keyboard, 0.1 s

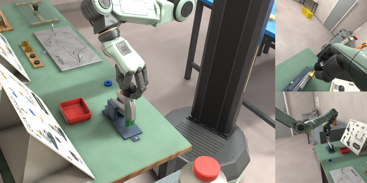R 4 574 785, 0 100 -1, 73 0 -68, 36, tips 20 28 148, 31 82 150, 8 83 149, -13 51 67. Base. Camera 747, 3 60 80, 100 -5 0

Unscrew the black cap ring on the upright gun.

> q6 x15
